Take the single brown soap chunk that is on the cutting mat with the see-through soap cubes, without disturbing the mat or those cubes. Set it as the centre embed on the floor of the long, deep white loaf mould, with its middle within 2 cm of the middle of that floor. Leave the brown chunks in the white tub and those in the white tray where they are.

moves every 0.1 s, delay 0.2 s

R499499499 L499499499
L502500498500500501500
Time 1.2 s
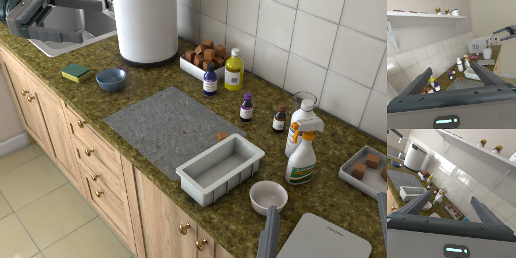C539 R540601330526507596588457479128e477664244 L439595463598507483483512402128e306633444

L507502495500499502500
L517505491499497505500
L529510485498495508500
L540516480497494512500
L549520476497492516500e543491523
L553523476496491518500
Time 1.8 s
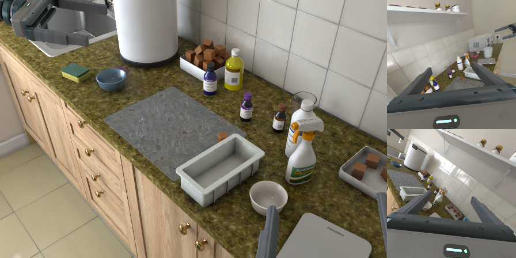C539 R540601330527507596588457479128e477664244 L444597461598512486485510402128e307630446

L554524476496489520486
L552525478496489520500
L549525479496489520466
L547527480496489520500
R499499499 L546528481496489521476
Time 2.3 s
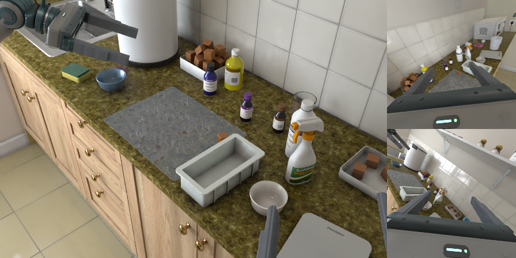C539 R540601330527507596588457479128e477664244 L465607451593535497495503400114e331629454

L544530482496489521500
L543532484496489521480
L542535485496489521500
L542537486496489520492
L541540488496489520500
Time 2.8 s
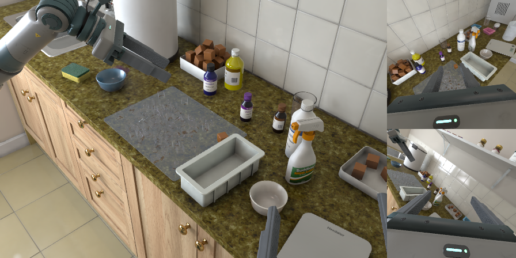C539 R540601330527507596588457479128e477664244 L485620444579561507511498401048e365628454

L539544491496490519500
L534544494497491518500
L529543498497492515500
L522537500498493512500
L516531502498494509500
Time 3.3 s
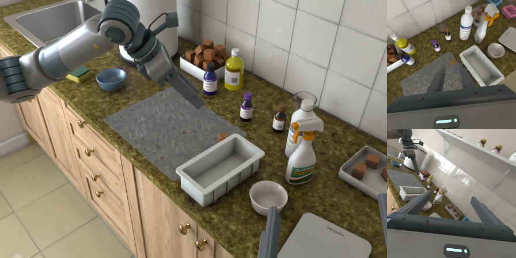C539 R541601330527507596588458479128e477664244 L502637439556582514526498404040e392624446

L510523502499496507500
L506516502
L503509501500499502500
hold
L499501500
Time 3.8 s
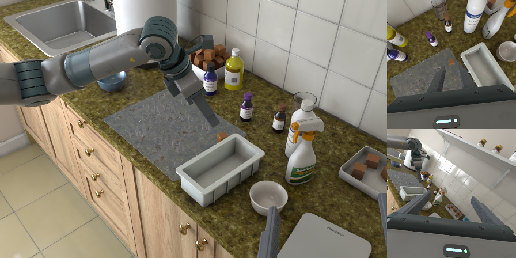C539 R541601330527507596588458479128e477664244 L509650439543589515534500406040e403623440

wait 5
L498498500
hold
hold
hold
L501505502
L505513503
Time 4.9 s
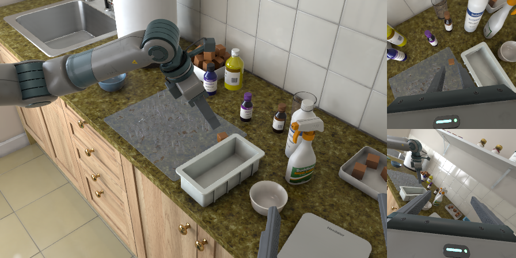C539 R541601330526507596588458479128e477664244 L510651439542589516534500406040e403623440

L510526505499501500500
L515534507
L516537507
L514533506500500500500
L510524504e507508489
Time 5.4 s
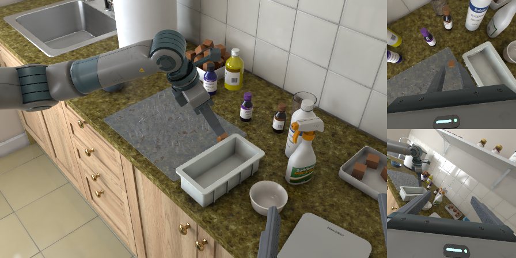C539 R541601330526507596588458479128e477664244 L514660441542590514533499406040e404624438

L506515503
L503507502
hold
L499500500
L498499500500500500479
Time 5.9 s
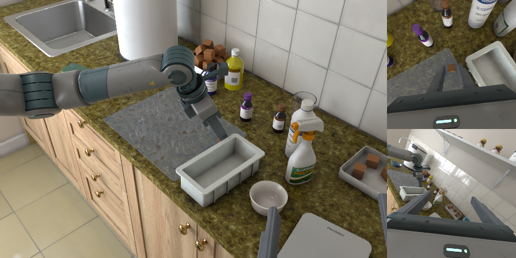C539 R541601330526507596588458479128e477664243 L518669442542590515534500406040e406627434

hold
hold
L499499500
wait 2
L498493499
L496485498
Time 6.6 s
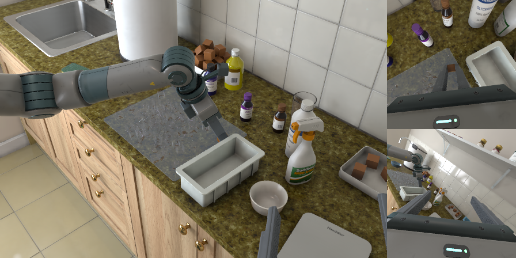C539 R541601330526507596588457479128e477664243 L518669443542590515534500406023e406627434

L492471495
L489459490500498500500
L487453478500493500500
L486452464500488500500e511487499
L487462449500484500500e516482498
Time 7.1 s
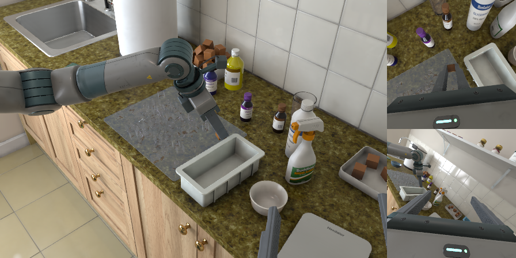C539 R541601330526507596588458479128e477664244 L516662441542590515534500406023e406625436

L488471441500482500500e520474499
L491483439500482500500e523468499
L492492442500484500500e524466497
L494499451500487500500e522471495
L496503461500490500500e519476494
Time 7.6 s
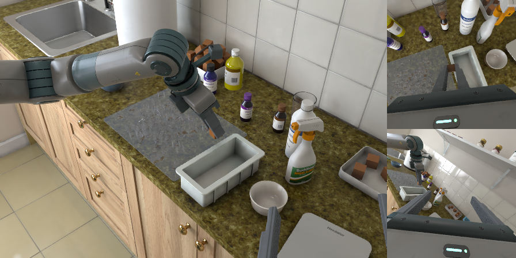C539 R541601330526507596588458479128e477664244 L511647422539589524553500415023e412617436

L497506474e513485495
L499507485499497500500e508490497
L499505493
hold
hold
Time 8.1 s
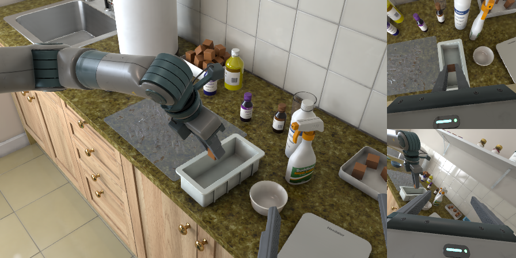C539 R541601330526507596588458479128e477664244 L510648406535589529564500423023e419607435

L499499500500500500500
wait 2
L499504501
L501510502
L503522504
L505530506500500501500
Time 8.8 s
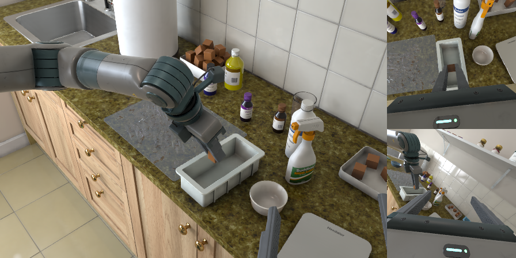C539 R541601330526507596588458479128e477664244 L510649406535589529564500423023e419607435

L505535507
L505533507
L505529505500500499500
L504523504
L502516503
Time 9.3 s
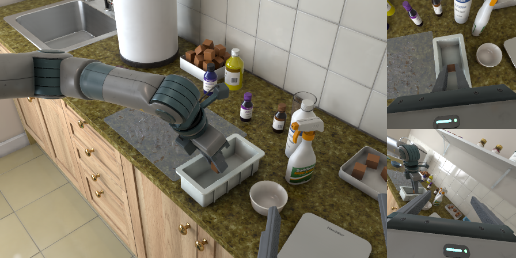C539 R541601330526507596588458479128e477664244 L512661408533590529564501423023e418613433

L501510502
hold
hold
hold
hold
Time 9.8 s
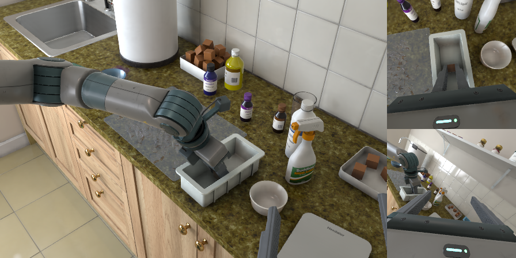C539 R540601330526507596588457479128e477664244 L514668409534589529564500423023e417616432

L499500500500500500512
hold
hold
L499499500
L498495499
L497490498
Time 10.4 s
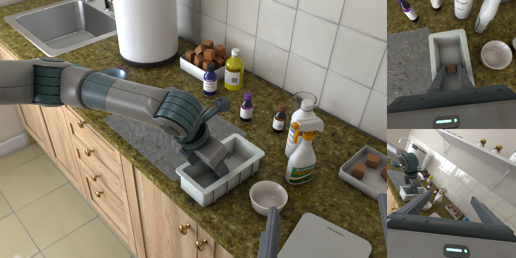C539 R541601330526507596588458479128e477664244 L514668409534590529564500423035e417616432

L495479496
L492465494
L489452492500500500514
L487443490e508465509
L487444490500500501540e508458511
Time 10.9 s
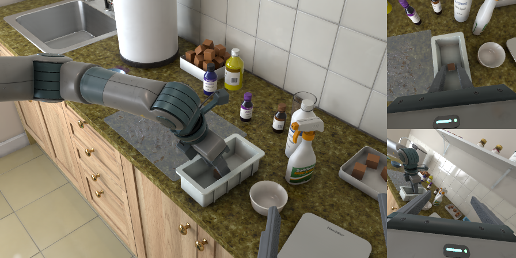C539 R541601330526507596588458479128e477664244 L512661408534589529564500423035e417614433

L488450491500499501540e507461509
L490461493500500501540e506470505
L493473495500500500539e504479503
L495483497e502484503
hold
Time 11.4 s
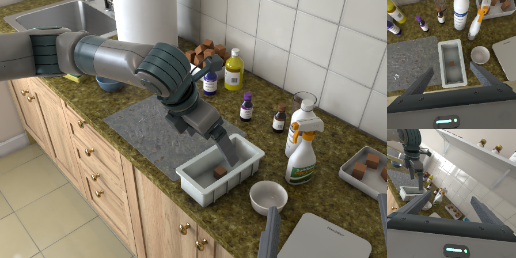C539 R541601330526507596588457479128e477664244 L508641404534590529564500423128e420600436

L498496500
hold
hold
hold
hold
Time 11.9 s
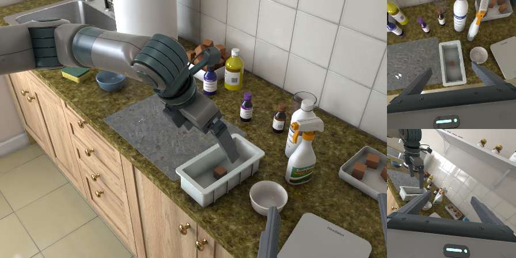C539 R541601330526507596588458479128e477664244 L507638404534589529564500424128e420596437

hold
hold
hold
hold
hold
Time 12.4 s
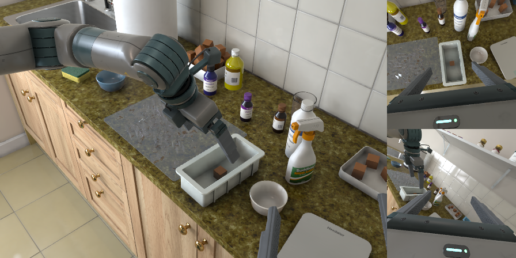C539 R541601330526507596588457479128e477664244 L507638404534589529564500423128e420596437

done
